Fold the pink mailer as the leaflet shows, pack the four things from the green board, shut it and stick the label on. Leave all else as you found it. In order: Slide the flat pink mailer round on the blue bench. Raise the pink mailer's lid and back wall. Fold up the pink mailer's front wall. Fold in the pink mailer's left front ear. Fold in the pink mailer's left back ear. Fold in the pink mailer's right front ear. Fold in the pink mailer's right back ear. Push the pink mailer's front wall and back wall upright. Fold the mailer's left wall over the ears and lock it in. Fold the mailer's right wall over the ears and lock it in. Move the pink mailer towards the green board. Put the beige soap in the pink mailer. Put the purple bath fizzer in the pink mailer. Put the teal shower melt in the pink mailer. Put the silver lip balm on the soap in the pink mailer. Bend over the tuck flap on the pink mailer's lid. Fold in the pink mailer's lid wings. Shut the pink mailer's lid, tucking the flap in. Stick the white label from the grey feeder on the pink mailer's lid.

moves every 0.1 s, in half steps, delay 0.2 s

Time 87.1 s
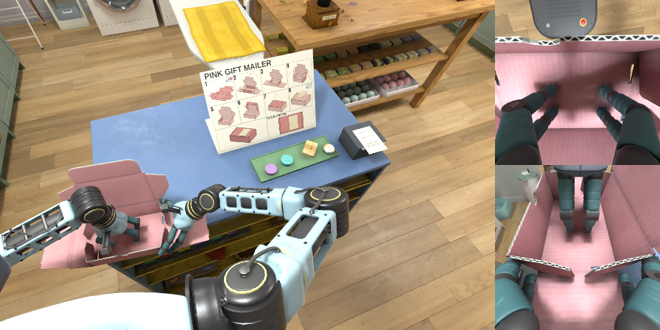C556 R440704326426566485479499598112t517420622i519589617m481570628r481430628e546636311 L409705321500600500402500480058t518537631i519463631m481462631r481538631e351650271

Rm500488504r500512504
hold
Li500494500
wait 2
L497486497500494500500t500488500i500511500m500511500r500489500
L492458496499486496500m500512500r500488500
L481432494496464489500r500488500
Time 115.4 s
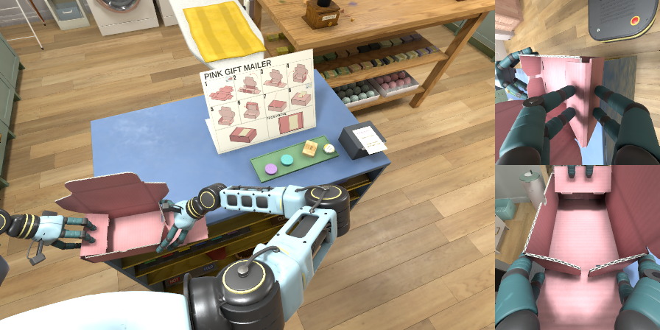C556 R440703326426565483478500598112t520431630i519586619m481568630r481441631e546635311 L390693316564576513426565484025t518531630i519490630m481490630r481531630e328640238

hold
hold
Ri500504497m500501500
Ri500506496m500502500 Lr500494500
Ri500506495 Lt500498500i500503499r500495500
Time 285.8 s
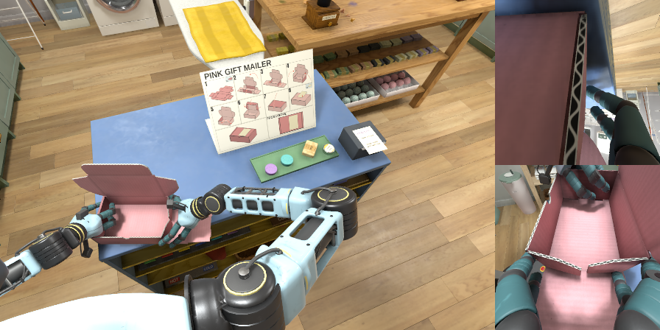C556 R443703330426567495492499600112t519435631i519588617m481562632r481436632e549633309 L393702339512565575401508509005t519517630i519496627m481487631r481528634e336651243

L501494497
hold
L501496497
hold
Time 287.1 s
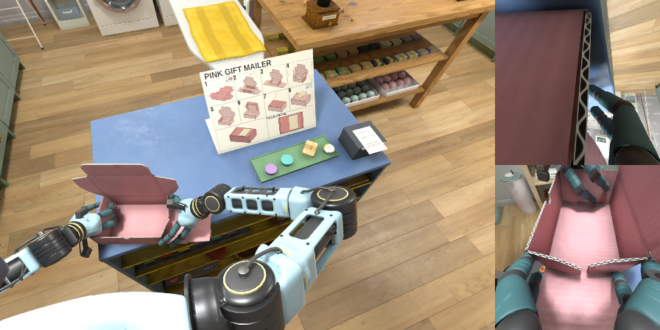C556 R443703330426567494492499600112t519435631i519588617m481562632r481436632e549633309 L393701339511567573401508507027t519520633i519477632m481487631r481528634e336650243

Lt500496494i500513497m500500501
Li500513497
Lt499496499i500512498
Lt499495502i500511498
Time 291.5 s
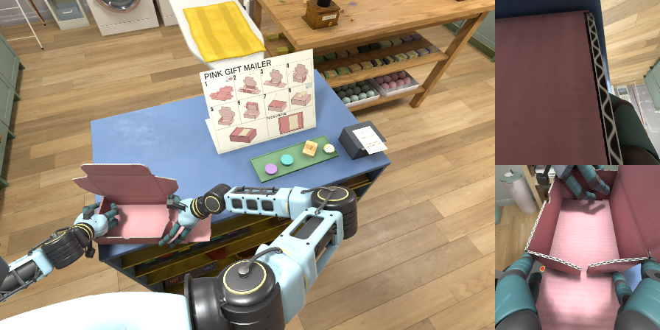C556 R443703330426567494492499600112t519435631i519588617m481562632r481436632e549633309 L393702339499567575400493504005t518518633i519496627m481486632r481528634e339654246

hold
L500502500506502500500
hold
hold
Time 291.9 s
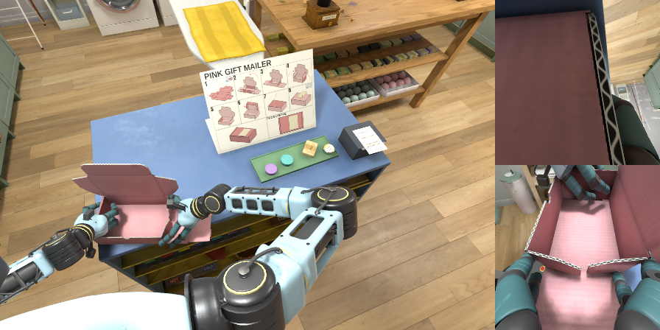C556 R443703330426567494492499600112t519435631i519588617m481562632r481436632e549633309 L393702339498565576400493504005t518518633i519497627m481486632r481528634e339654245

hold
L500502500508502498500
L500504500510502497500
L500504500510502499500
L500506500512502498500
hold
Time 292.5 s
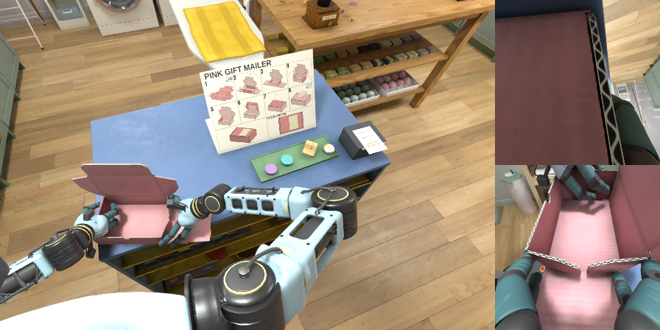C556 R443703330426567494492499600112t519435631i519588617m481562632r481436632e549633309 L393702339499565576400493504005t518518633i519497627m481486632r481528634e339654245

hold
hold
hold
L500508500512502498500
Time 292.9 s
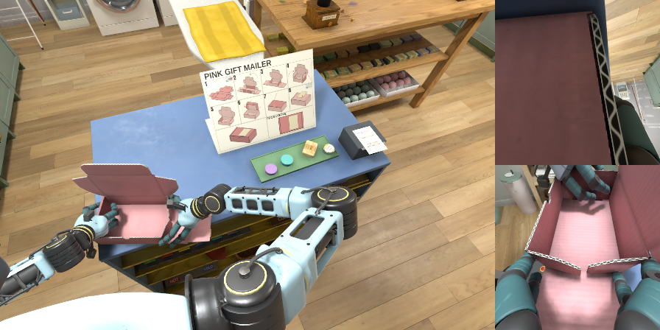C556 R443703330426567494492499600112t519435631i519588617m481562632r481436632e549634309 L394702339499564577400493504006t518519633i519497627m481486632r481528634e339654245

L501510502515502499500
L501512502516500499500
L501512504516500499500
L501512504516502499500
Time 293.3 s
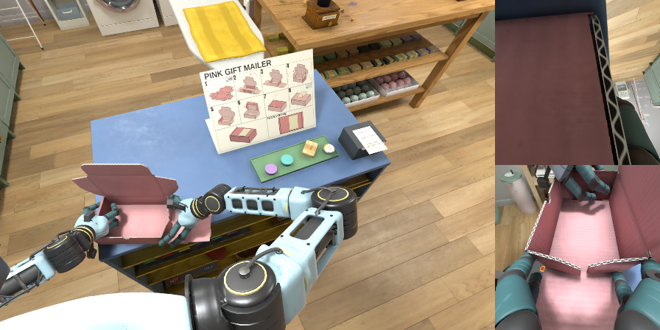C556 R443703330426567494492499600112t519435631i519588617m481562632r481436632e549634309 L394702339498562578400492504005t518519633i519497627m481486632r481528634e340655245

hold
hold
hold
hold
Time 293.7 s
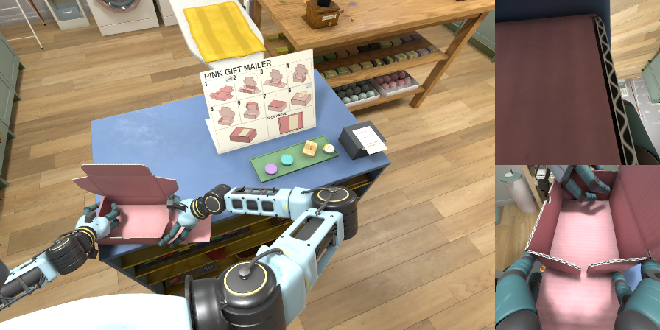C556 R443703330426567494492499600112t519435631i519588617m481562632r481436632e549634309 L394702339497561579400491503005t518519633i519498627m481486632r481528634e340655244

L499514504
L499516504
L498518507
L498520507
L498520507516500497500
hold
L498518507
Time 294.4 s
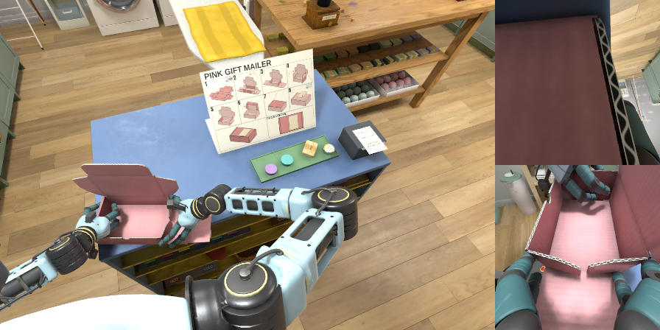C556 R443703329426567494492499600112t519435631i519588617m481562632r481436632e549634309 L394702339497562579400491504005t518520633i519498627m481486632r481528634e340655245

L498518507515502495500
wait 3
L498520507518500496500
hold
L498522507
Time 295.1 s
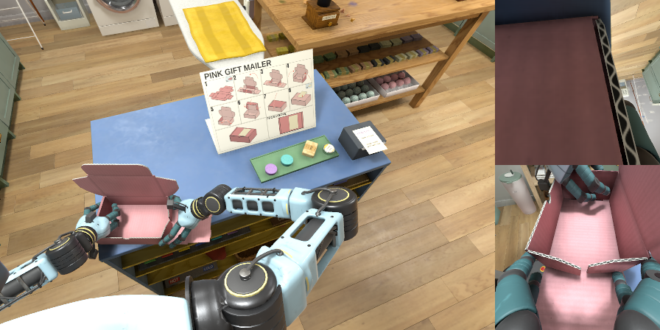C556 R443703329426567495492499600112t519435631i519588617m481562632r481436632e549634309 L394702339497562579400491504005t518520633i519498627m481486632r481528634e340656245

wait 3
Li500487504
Li500485505
Li500484506
Li500489503
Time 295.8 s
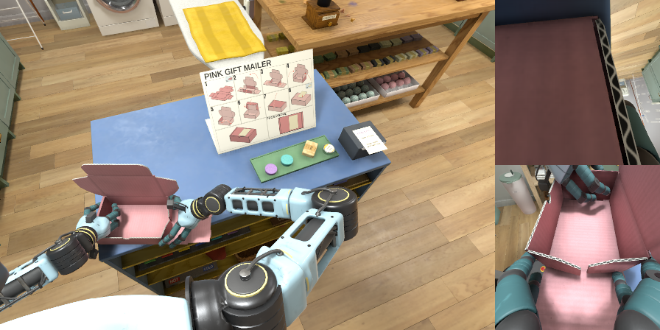C556 R443703329426567495492499600112t519435631i519588617m481562632r481436632e549634309 L394702339497561579401490504012t518519633i519491629m481486632r481528634e341656245

Li500487503
L499522509i500486503
Li500485503
L498522507517502494500i500485504
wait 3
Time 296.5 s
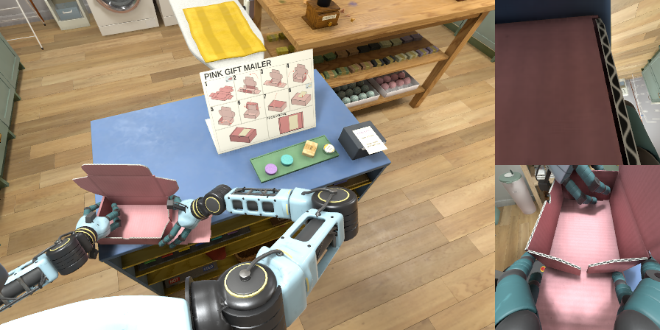C556 R443703329426567495492499600112t519435631i519588617m481562632r481436632e549634309 L394702339497561579400491503017t518519633i519486630m481486632r481528634e341656245

hold
L498520507513500496500
L498518507511500496500
L498518507508500498500
L497516505506500498500
L499514504503500497500
L499512504501500497500i500503500
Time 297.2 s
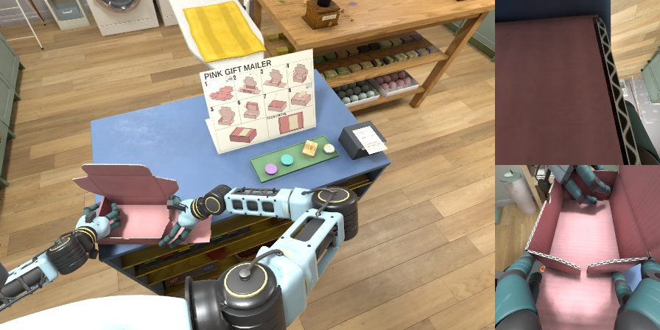C556 R443703329426567495492499600112t519435631i519588617m481562632r481436632e549634309 L394702339496561579400491503017t518519633i519486630m481486632r481528634e341656245

L499510504499500498500i500505500
L499508503496500499500i500507500
L499506503494500500500i500508500
L499504503494500500500i500509499
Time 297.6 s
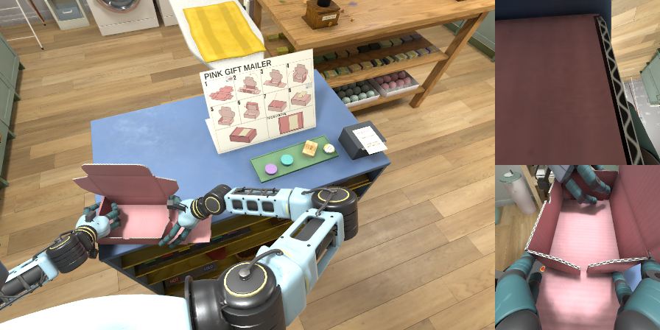C556 R443703329426567495492499600112t519435631i519588617m481562632r481436632e549634309 L394702339496563578400491502017t518519633i519486630m481486632r481528634e341656245

L498502501492500501500i500509498
L498502501492500501500
hold
Li500495499
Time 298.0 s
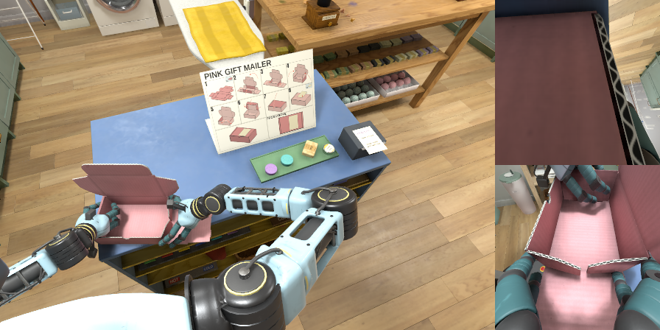C556 R443703330426567495492499600112t519435631i519588617m481562632r481436632e549633309 L394702339496566575400491502012t518518633i519491631m481486632r481528634e341655246

Li500493499
L501500497
Li500493499
Li500496499
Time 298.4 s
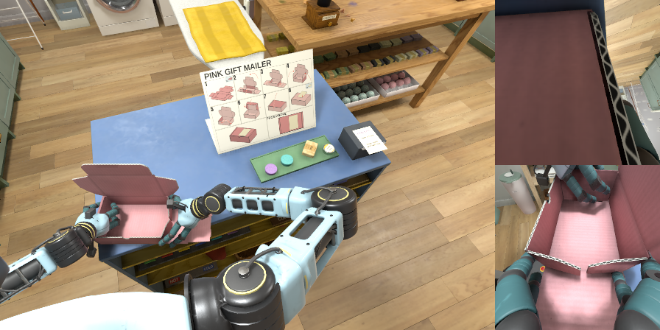C556 R443703330426567495492499600112t519435631i519588617m481562632r481436632e549633309 L393702339496567574400491502015t518517633i519486630m481486632r481528634e341655247

Li500500499
L502500499
Li500507502
L502498499
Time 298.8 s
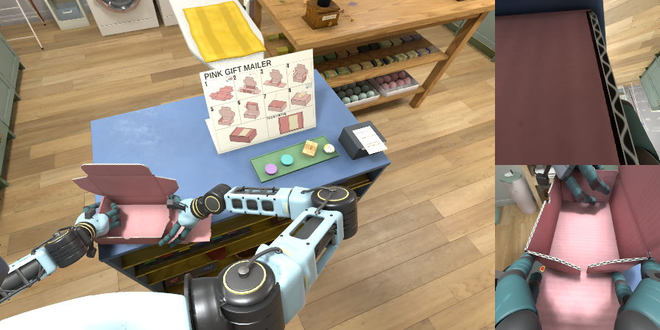C556 R443703330426567494492499600112t519435631i519588617m481562632r481436632e549633309 L393702339496567574400491502019t518517633i519482629m481486632r481528634e340655247

L502496499498500501500
Li500508500
Li500510498
Li500510497
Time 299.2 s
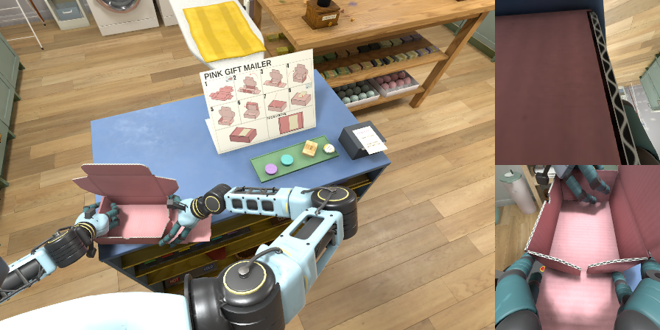C556 R443703330426567494492499600112t519435631i519588617m481562632r481436632e549633309 L393702339496568573400491502016t518518633i519486632m481486632r481528634e340655247

Li500507496
hold
hold
Lt500498499i500496500m500497499r500501499
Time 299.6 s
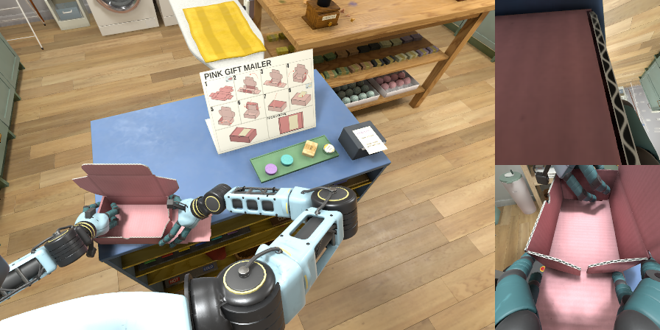C556 R443703330426567494492499600112t519435631i519588617m481562632r481436632e549633309 L393702339495568573400491502010t518518633i519492630m481486632r481528634e341655247

Lt500512499i500494500m500491500r500512499
Lt500515498i500494500m500483503r500518500
L500498500t500515498i500497500m500483503r500518500
Lt500504500i500503500m500483502r500515499
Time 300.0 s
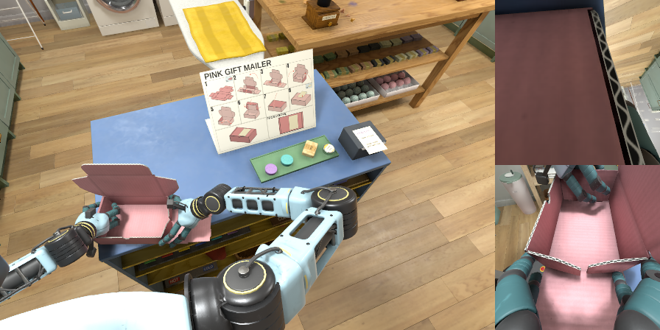C556 R443703330425566494492499600112t519435631i519588617m481562632r481436632e549633309 L394702339495568573400491502024t518526632i519486630m481479632r481536634e341655247

Lt500496501i500508499m500482500r500512499
Lt500493501i500508500m500482499r500510499
Li500509500m500483499r500508500
Li500509499m500487499r500507500
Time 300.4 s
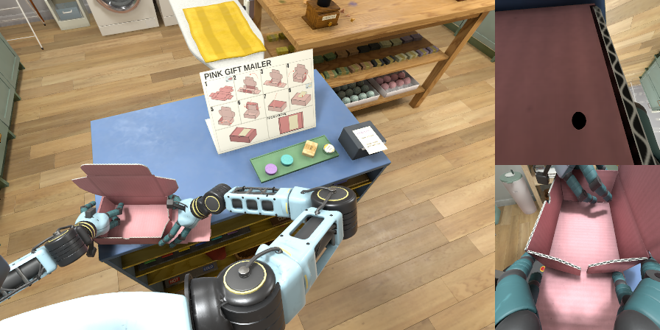C556 R443703330426566494491499600112t519435631i519588617m481562632r481436632e549634309 L394702339495568573400491502023t518528632i519488631m481459634r481552633e341655247

Li500509497m500490499r500507499
Li500507496m500492499r500507498
Li500502497m500493499r500507498
Lt500499501i500497498m500493499
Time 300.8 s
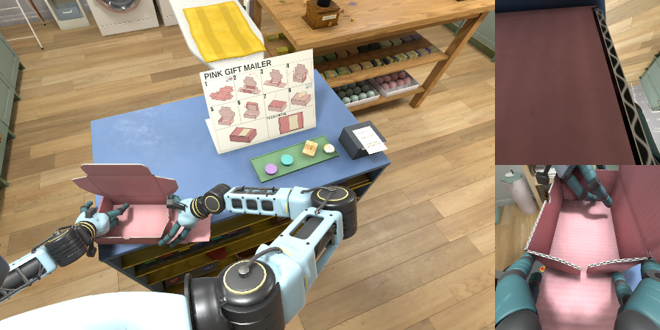C556 R443703330425566494491499600112t519435631i519588617m481562632r481436632e549634309 L394702339495568573400491502016t518526632i519493631m481446633r481560633e341655247

Li500493499m500494499
Li500493499m500494499
Li500493500m500495499
Li500497501m500496499
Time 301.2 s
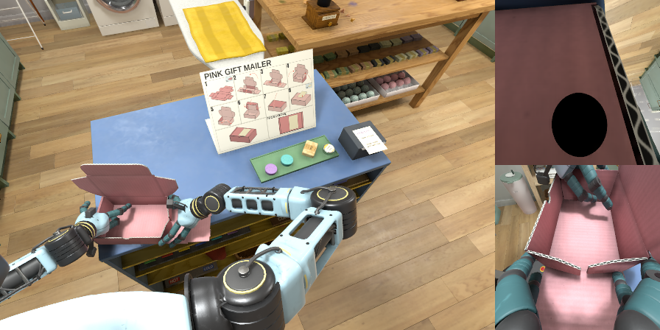C556 R443703330425566494491499600112t519435631i519588617m481562632r481436632e549634309 L394702339495568573400491502021t518525633i519487629m481438632r481565631e341655247

L501498496i500503502
L499500492499500498500i500507501
L500500487i500507501
L499500485i500507501
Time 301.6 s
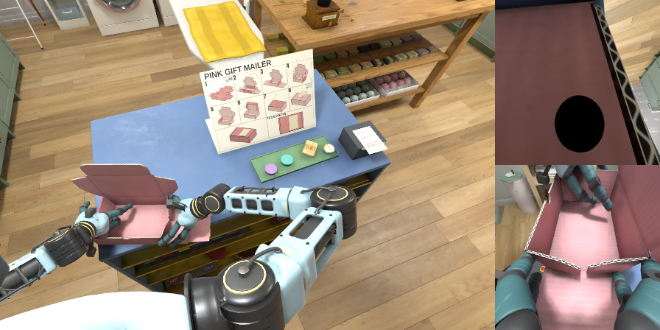C556 R443703330426566494491499600112t519435631i519588617m481562632r481436632e549634309 L394701339495568573400491502024t518525633i519485631m481434631r481565631e341655247

L499500485499500498500i500509499
L499498485i500510497
L500498487499500498500i500509495
Li500503497
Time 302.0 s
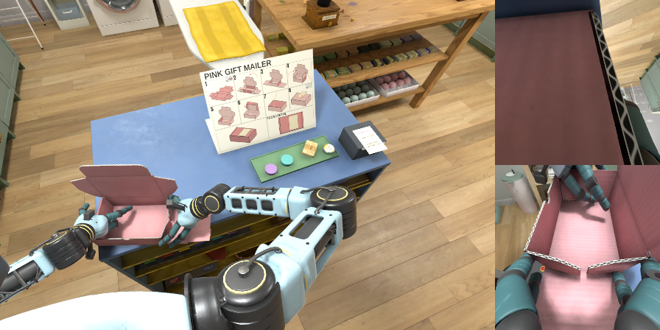C556 R443703330426566494491499600112t518434631i519588618m481562632r481436632e549634309 L394701337496568573400492502018t518525633i519491632m481434631r481565631e340655246

Li500497498
Li500493499
L499500496i500493499
Li500495499
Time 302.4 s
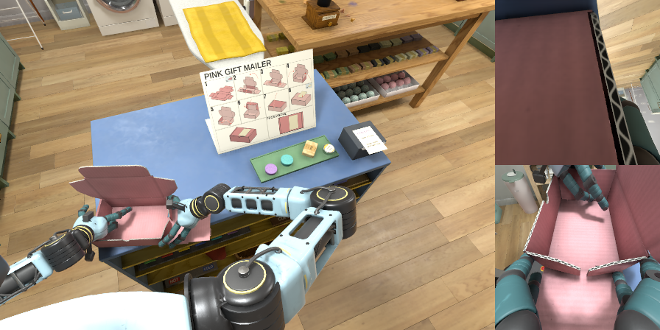C556 R443703329426567493490499599112t518434630i519587618m481563632r481436632e549634309 L394701336497568573400493502020t518525633i519489630m481434631r481565631e339654245

Li500500499
Li500505499
Li500508500
L502498499497498499500i500507501
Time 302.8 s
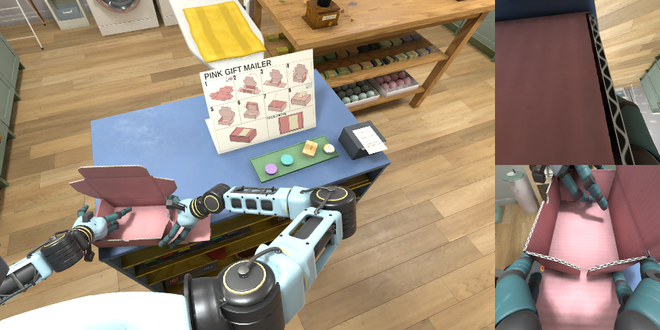C556 R443703329426567493490499599112t518434630i519587618m481563632r481436632e549634309 L393701336497569573400493502024t518525633i519485630m481434631r481565631e339654245

L500496500495496497500i500507501
L501494496494496496500i500507500
L499496490i500508499
L498498488i500508497
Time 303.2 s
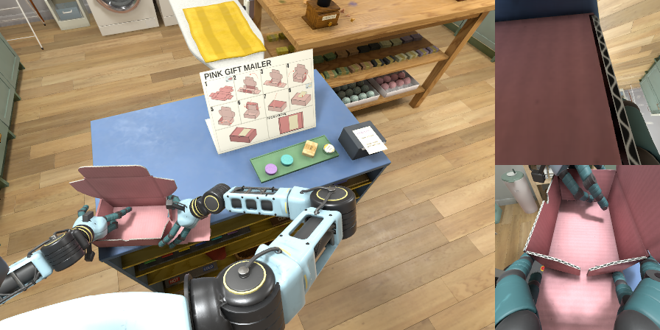C556 R443703329426567493490499600112t518434630i519587618m481563632r481436632e549634309 L394701336496570572400494501019t518525633i519490631m481434631r481565631e339654245

L499498490i500505496
Li500499498
Li500494499
Li500493499
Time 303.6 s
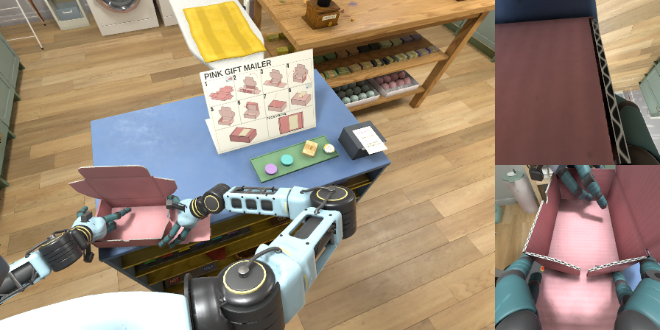C556 R443703329426567493490499599112t518433630i519587618m481563632r481436632e549634309 L393701335497570571400495500017t518525633i519492630m481434631r481565631e339654245

Li500494499
Li500499498
Li500505498
Li500511498
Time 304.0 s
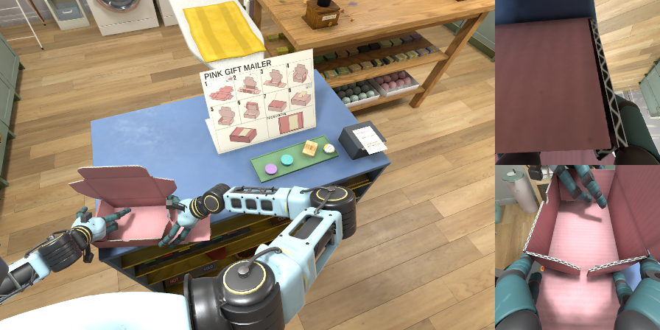C556 R443703329426567493490499599112t518433630i519587618m481563632r481436632e549634309 L393701334497571571400495500025t518525633i519484630m481434631r481565631e339654245

L501502496i500509500
L501504491i500507501
Li500507501
L499502492i500508499
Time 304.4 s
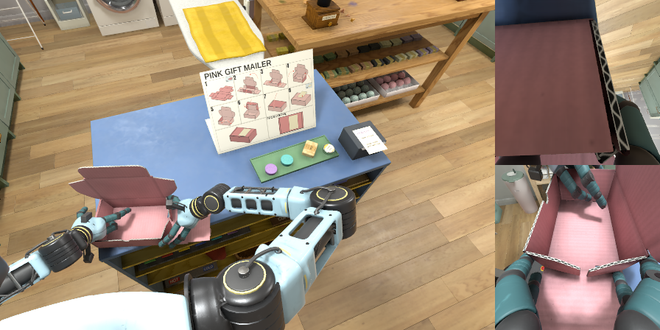C556 R443703329426567493490499599112t518434630i519587618m481563632r481436632e549634309 L394701334497571571400495500020t518525633i519489630m481434631r481565631e339654245

Li500507498
Li500504497
Li500497498
Li500493499
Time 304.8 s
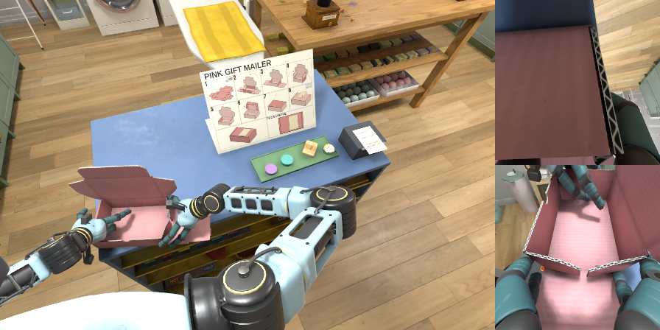C556 R443703329426567493490499599112t518433630i519587618m481563632r481436632e549634309 L394701334497571571400495500015t518525633i519493631m481434631r481565631e339654244

Li500493499
Lt501494498i500496500
Li500515493
hold
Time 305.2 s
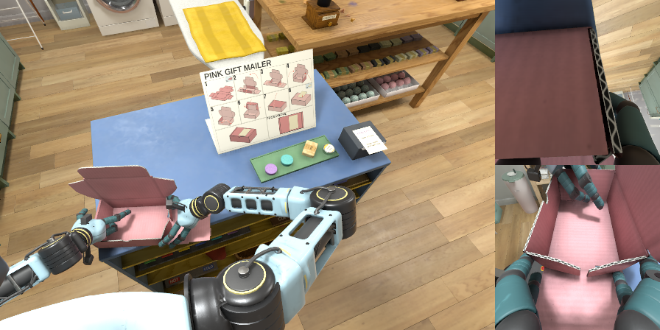C556 R443703329426567493490499599112t518433630i519587618m481563632r481436632e549634309 L393701333497571571400495500022t518525633i519487630m481434631r481565631e339654244

Lt500494498
Lt500492498
Lt500489497
Lt500488497
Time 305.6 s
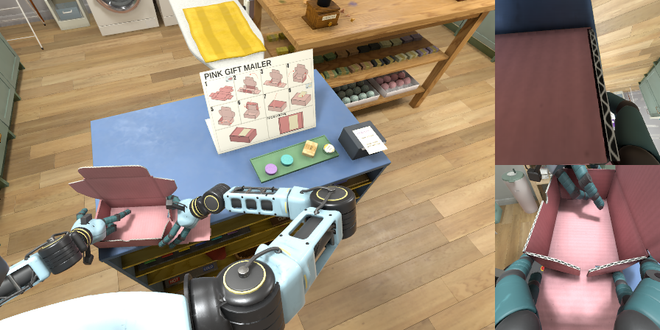C556 R443703329426567493490499599112t518433630i519587618m481563632r481436632e549634309 L393701333497571571400495500009t519520631i519495627m481434631r481565631e339654244

Lt500488497
R500504500
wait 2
Rt500502501i500497502m500502499
Rt500501500i500499500m500501500
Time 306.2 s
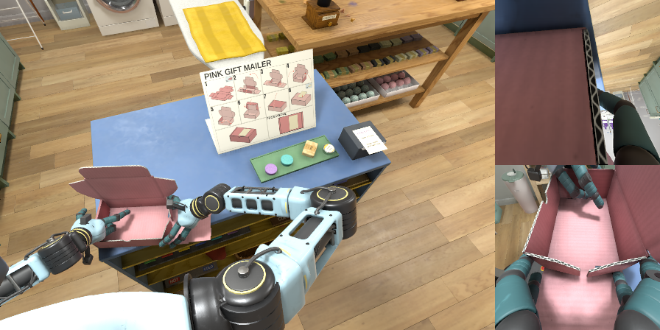C556 R443703329426567493490499599112t518433630i519587618m481563632r481436632e549634309 L393701333496571571400494500005t518517631i519496627m481434631r481565631e339654244

R500502500t500498500i500502499m500502500r500498499
Rt500497499i500505497m500505499r500496498
Rt500490494i500508494m500513493r500489494
Rt501484488i500507494m500522486r500483490
Rt501483488m500524484 Lt500503500
Rt501492495i500502498m500515489 Lt500507500
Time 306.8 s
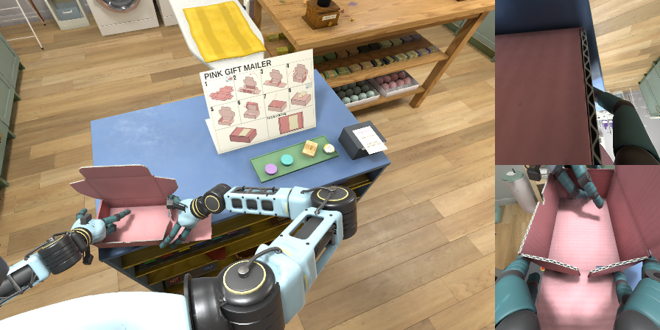C556 R443703330426567493490499600112t518428628i519591615m481565631r481432630e549634309 L393701333496571571400495500005t518516631i519495627m481434631r481565631e339654244

Rt500499499i500502498m500504497 Lt500509500
Ri500501499m500500501r500498498
Rt500501501m500501500 Lt500501500
Lt501493500
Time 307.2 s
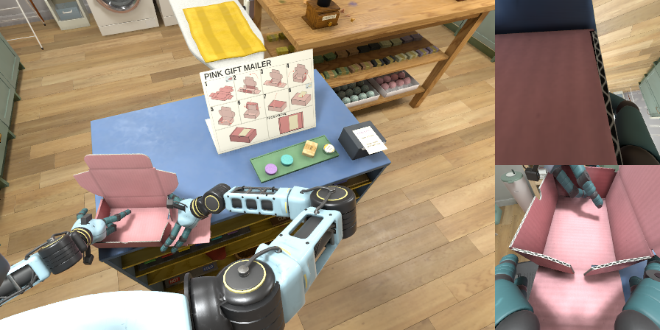C556 R443703330426567493491500600112t518416620i519594613m481583620r481418621e549634309 L394701333497571571400495500009t518523631i519498626m481434631r481565631e339654244

Ri500498502m500499500
R499498498i500494504
R499496498i500492506
Ri500492505
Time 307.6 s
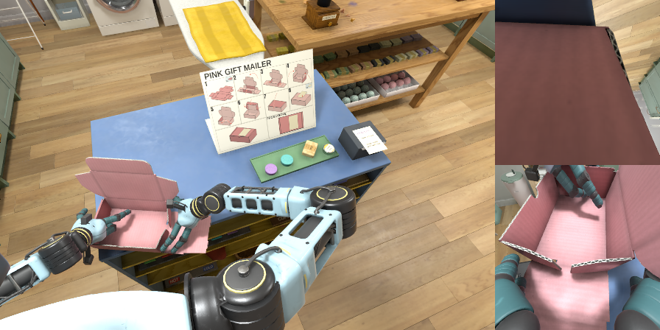C556 R443703330426567493491500600112t518416620i519594613m481584620r481417620e549634309 L393701333497571571400495500006t519521631i519499625m481434631r481565631e339654244

R506492498i500495503
R521482499i500496502
R535470499i500499500
R546464500i500502499
